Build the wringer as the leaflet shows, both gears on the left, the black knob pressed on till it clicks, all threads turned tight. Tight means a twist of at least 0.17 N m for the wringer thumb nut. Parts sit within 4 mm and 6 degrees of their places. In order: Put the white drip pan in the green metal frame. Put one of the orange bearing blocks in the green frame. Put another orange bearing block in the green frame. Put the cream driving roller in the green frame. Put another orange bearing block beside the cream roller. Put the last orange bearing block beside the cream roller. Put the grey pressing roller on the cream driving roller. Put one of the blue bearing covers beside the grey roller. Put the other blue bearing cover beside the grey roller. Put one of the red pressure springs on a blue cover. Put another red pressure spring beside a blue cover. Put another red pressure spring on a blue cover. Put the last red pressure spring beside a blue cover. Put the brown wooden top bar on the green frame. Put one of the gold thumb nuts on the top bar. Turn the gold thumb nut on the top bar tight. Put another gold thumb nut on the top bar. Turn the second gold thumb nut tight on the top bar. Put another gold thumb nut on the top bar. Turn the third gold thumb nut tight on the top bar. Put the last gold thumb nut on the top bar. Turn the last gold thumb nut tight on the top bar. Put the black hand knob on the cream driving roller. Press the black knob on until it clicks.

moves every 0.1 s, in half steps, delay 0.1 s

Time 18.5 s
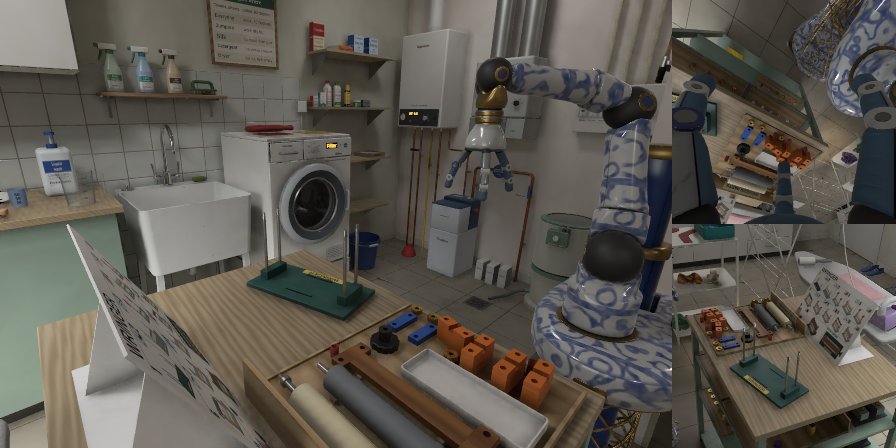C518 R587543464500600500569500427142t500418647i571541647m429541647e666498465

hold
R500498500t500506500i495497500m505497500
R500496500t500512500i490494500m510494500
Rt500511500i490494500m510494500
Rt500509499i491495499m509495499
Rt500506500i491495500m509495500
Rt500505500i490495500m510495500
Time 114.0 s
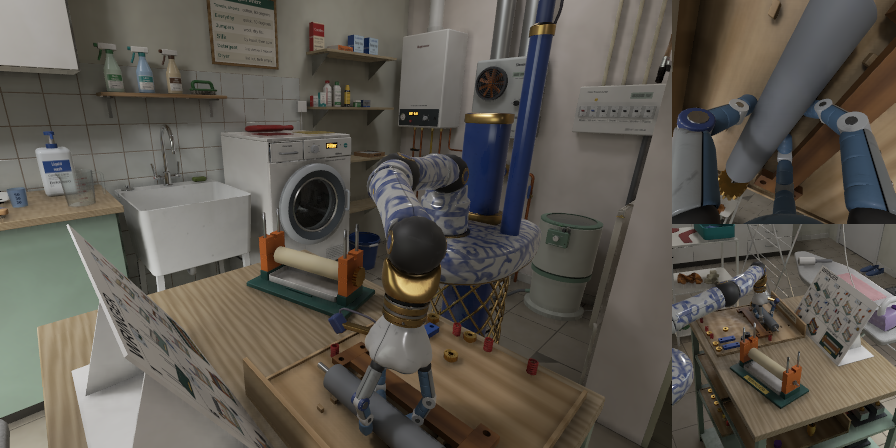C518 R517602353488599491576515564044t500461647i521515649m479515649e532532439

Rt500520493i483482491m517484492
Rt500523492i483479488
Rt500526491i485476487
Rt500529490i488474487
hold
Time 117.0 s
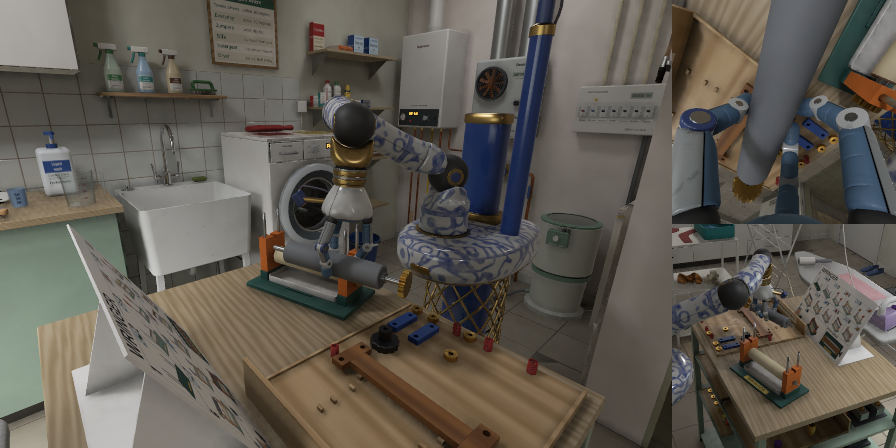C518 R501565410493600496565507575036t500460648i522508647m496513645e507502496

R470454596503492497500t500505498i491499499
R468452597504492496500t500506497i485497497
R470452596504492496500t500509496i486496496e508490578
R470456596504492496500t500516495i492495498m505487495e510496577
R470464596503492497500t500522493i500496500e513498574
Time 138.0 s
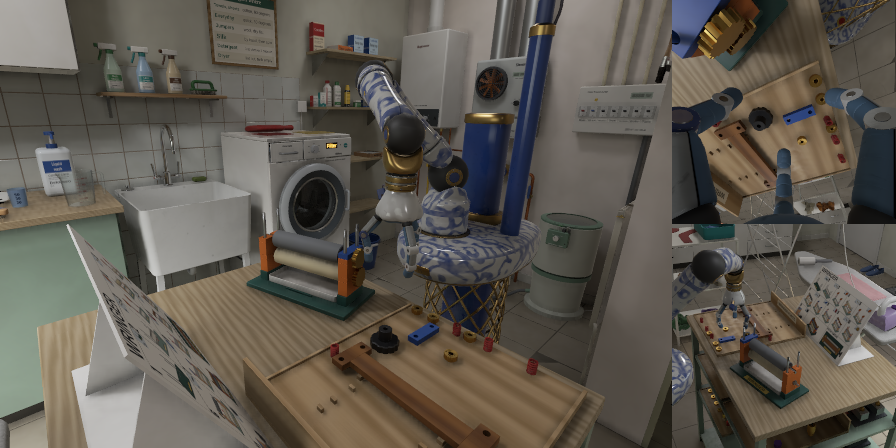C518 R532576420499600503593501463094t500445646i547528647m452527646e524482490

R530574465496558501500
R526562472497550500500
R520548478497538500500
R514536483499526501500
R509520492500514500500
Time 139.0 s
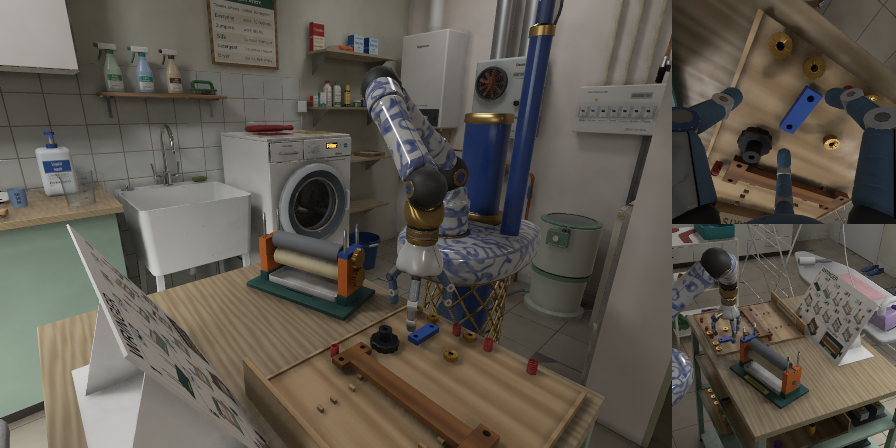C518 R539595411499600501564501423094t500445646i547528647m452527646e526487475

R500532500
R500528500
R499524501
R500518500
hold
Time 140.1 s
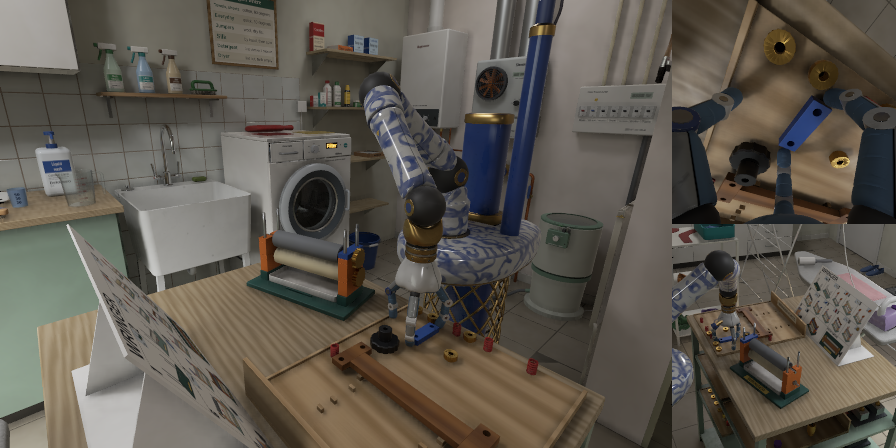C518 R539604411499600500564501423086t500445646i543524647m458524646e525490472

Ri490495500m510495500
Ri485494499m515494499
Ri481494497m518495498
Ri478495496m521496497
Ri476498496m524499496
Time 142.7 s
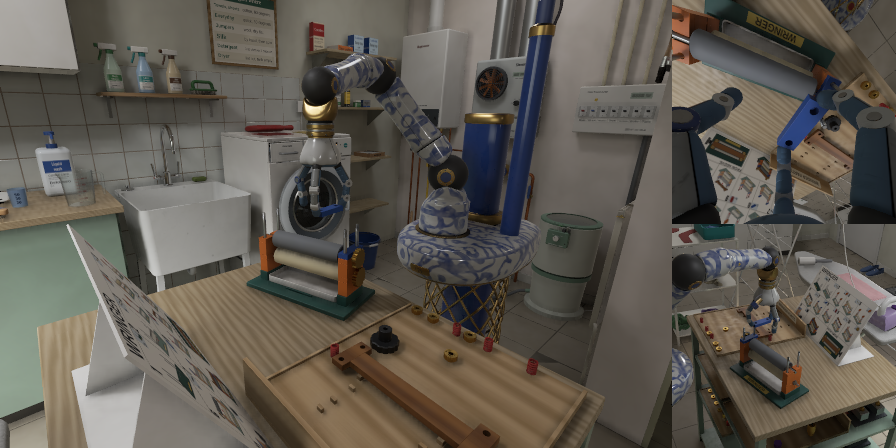C518 R485550452500600500577500436084t500444646i542522647m460523647e526479522

R394508577501490501500e467538529
R402508572501492501500e470536521
R415508562501492501500e473534515
R427508554501492501500e476532509
R443510541e480526505
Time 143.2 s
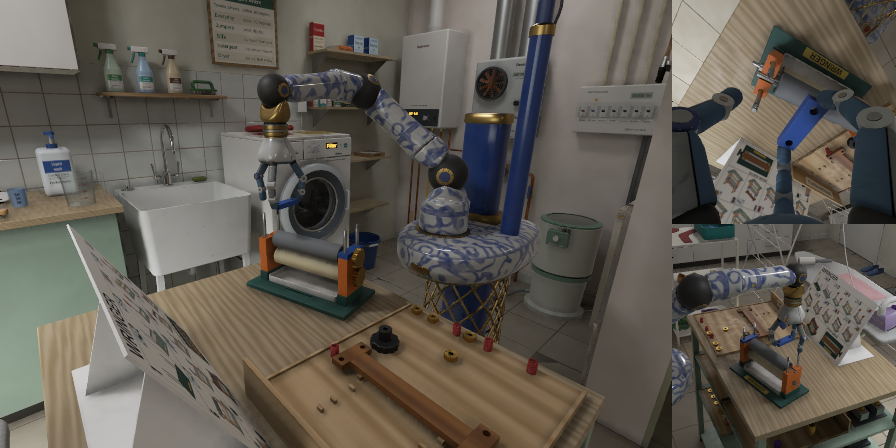C518 R460552471500600500582500443084t500444646i542522647m460523647e518489527

R460510530501498501500e486520503
R477508517501498501500
hold
hold
R501498499500500503500
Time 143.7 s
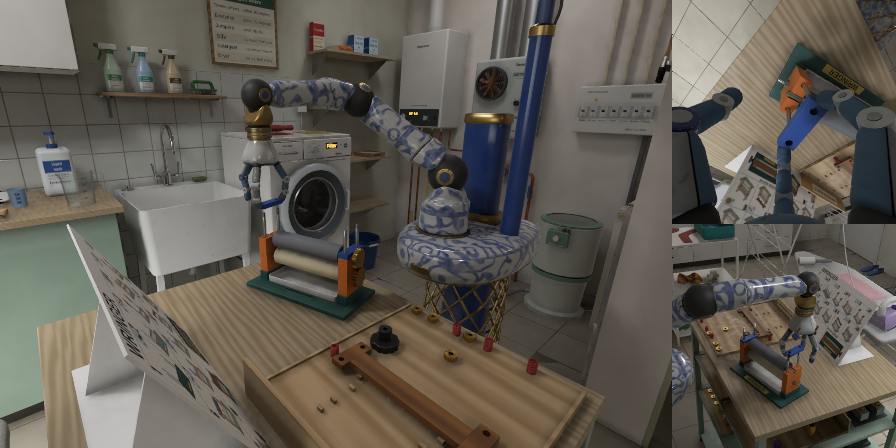C518 R453554477500600501584500445084t500444646i542522647m460523647e516492528

hold
hold
R500500500
R501504499504502501500
R503508497506502503500
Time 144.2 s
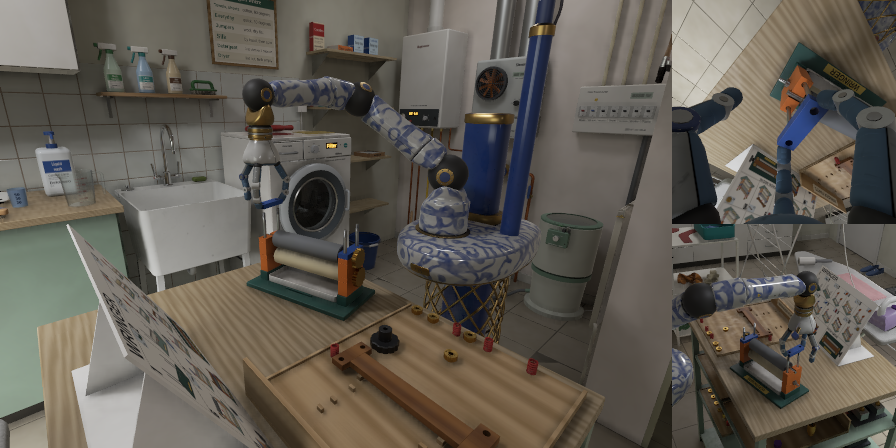C518 R453554477499600501583502445084t500444646i542522647m460523647e516492527

R503510497504502504500
R501512499
R500510500500500500500
R500510500
R500508500
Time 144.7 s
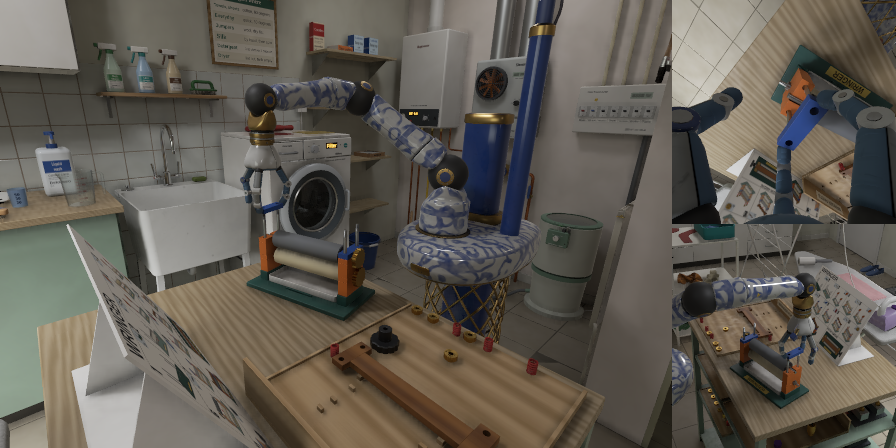C518 R453557477497600504583504444084t500444646i542522647m460523647e516491527

hold
hold
R500502500
R500514500
R500528500
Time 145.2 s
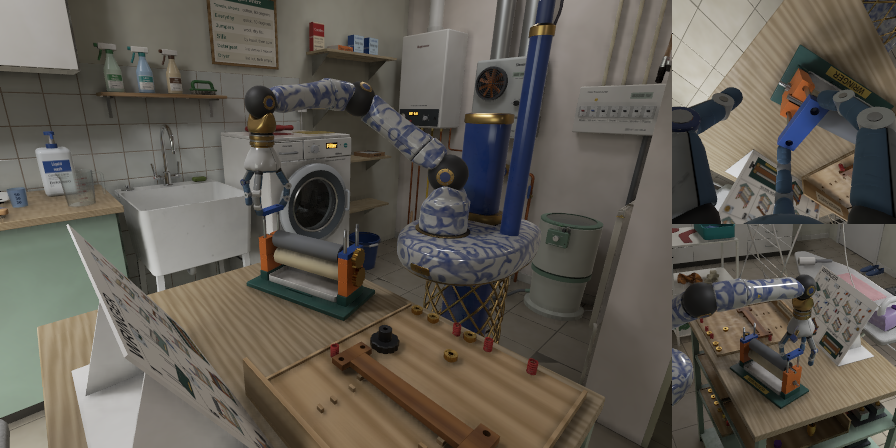C518 R453558477497600504583504444084t500444646i542523647m460523647e516492528

R500540500
R499548501
R499544501
R499536501
R500526500
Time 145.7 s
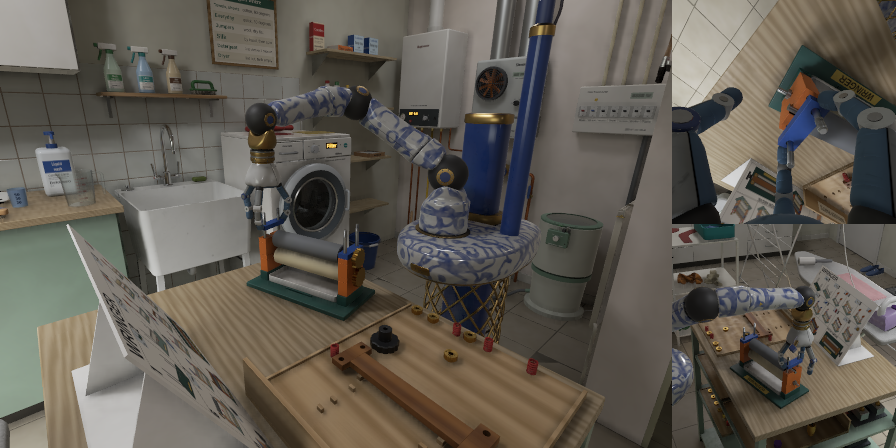C518 R453569477497600504583504444084t500444646i541523647m460524647e514495529

R500518500
hold
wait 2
Ri488497499m512497499
Ri500500501m500500501
Rt500499500i501501500m499501500
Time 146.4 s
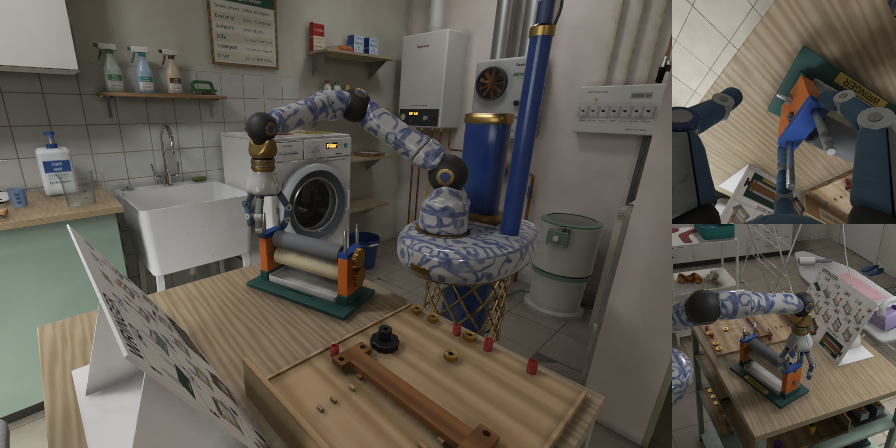C518 R453572477497600504583504444085t500444646i542524647m459524648e513496529

Rt500498500i501501500m499501500
Rt500497500i501501499m499501499
R500500500t500496500i502501500m498501500
Rt500498500i502502500m498502500
Rt500501500
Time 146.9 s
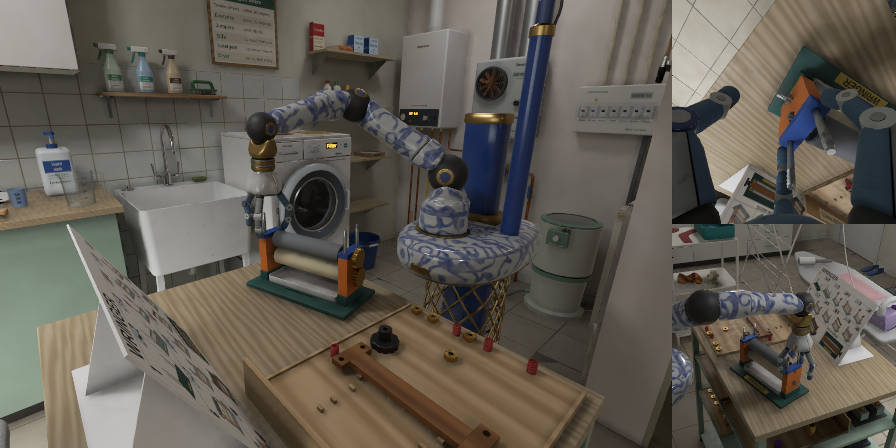C518 R453572477497600504583504444093t500441646i545526647m456526647e513496529

Rt500503500i503503499m496503499
Rt500503500m496502499
hold
R500498500
R501490499t500501500e500502503
R503478497
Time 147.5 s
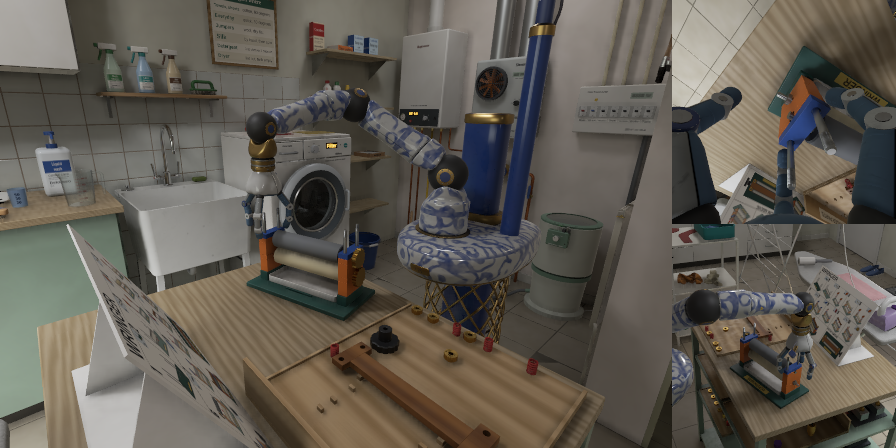C518 R453572477497600504583504444096t500444646i548528646m452528647e513496529

R511468492
R526462481
R542456471
R553446463
R566442453e529462486
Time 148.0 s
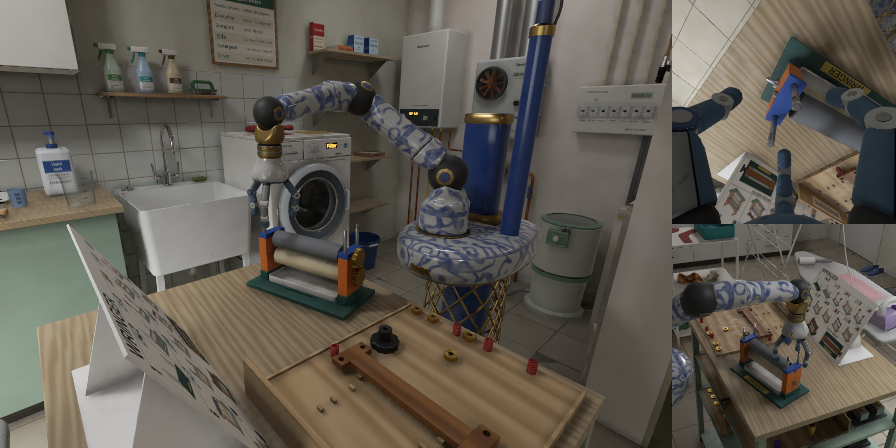C518 R461561471497600504583505444096t500444646i548528646m452528647e518489527

R580448442e529462484
R592462434
R600478428497502497500
R605488424
R605492424e522476465
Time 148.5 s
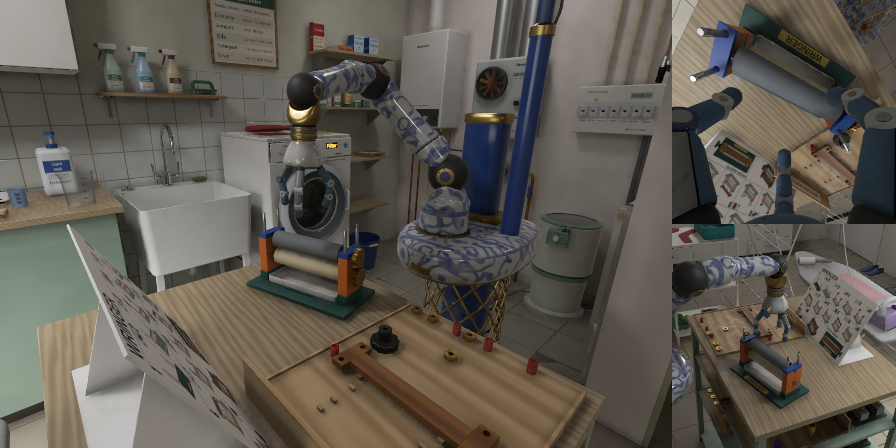C518 R486552453497600503582504443096t500444646i548528646m452528647e527478521

R602494424e516482462
R603496426
R605498424
R605500424
R602512427499500496500
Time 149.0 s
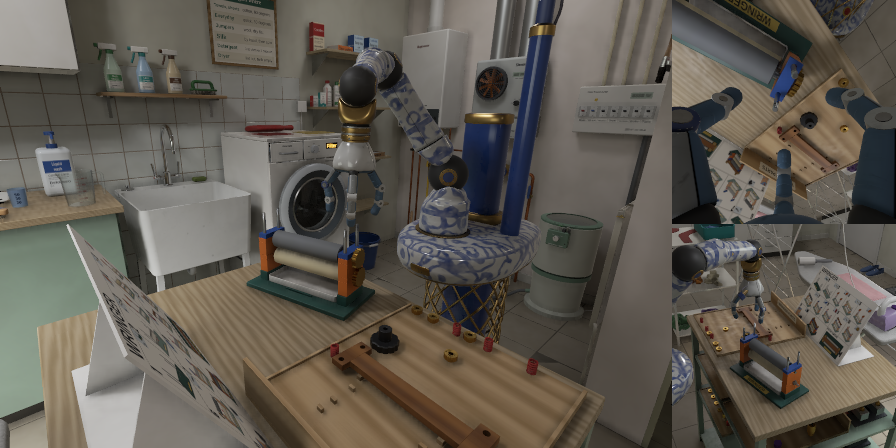C518 R513551432497600503582504443096t500444646i548528646m452528647e533473508

R598534428e497504439
R592550431e491512433
R592556431e494516428
R592558434e497520422
R592558434e500524417
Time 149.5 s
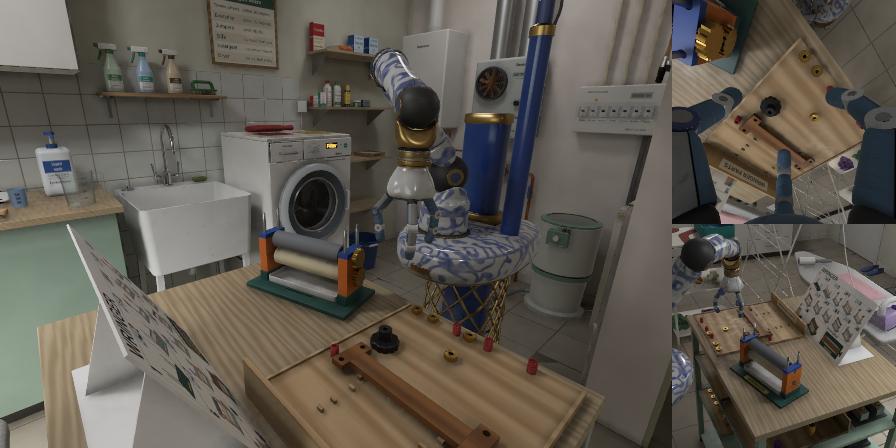C518 R539563414498600503582503443096t500444646i548528646m452528647e532476489

R592558434e503528414
R590558432497502500500e509534411
R592560434
R592560434
R588556435
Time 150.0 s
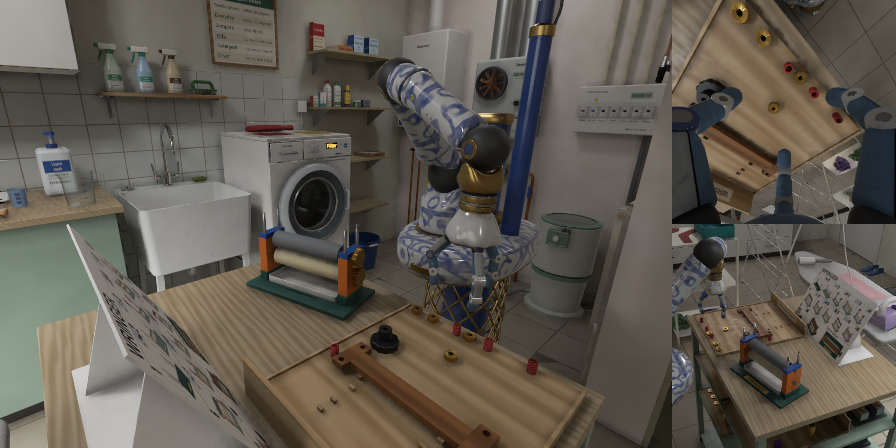C518 R563579396498600502582503442096t500444646i548528646m452528647e537485464

R582552438496500499500
R573546446
R560540456e527542444
R547532466
R536524474
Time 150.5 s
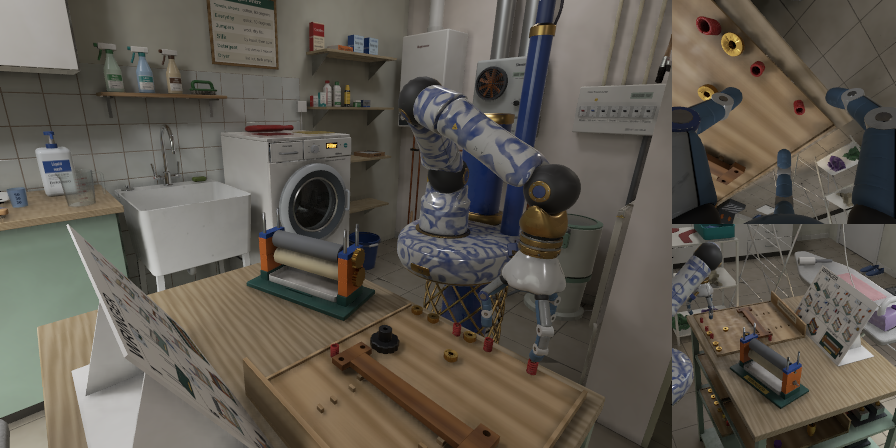C518 R581591382498600501582502442096t500444646i548528646m452528647e545496446

R524516482
hold
hold
hold
hold
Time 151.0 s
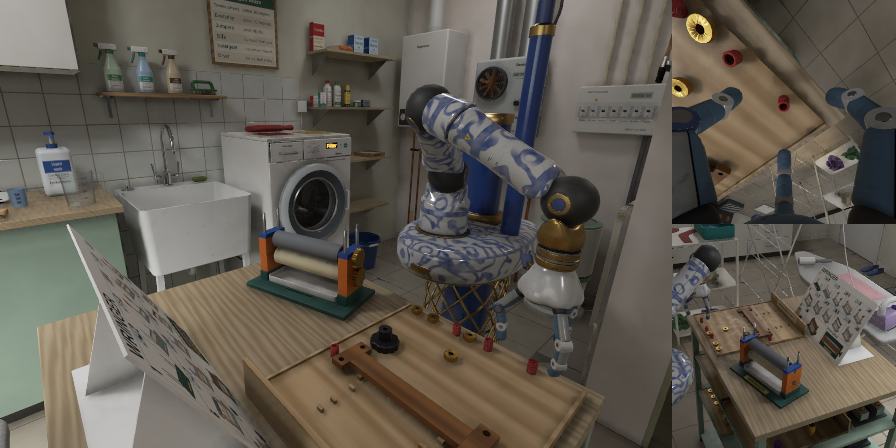C518 R584593380498600500582501442096t500444646i548528646m452528647e547498443

R500500500t500505500i495497500m505497500
R500502500t500511500i490494500m510494500
Rt500511500i489494500m510494500
R500502500t500511500i490494500m510494500
R500502500t500511500i490494500m510494500
R500502500t500511500i490494500m510494500
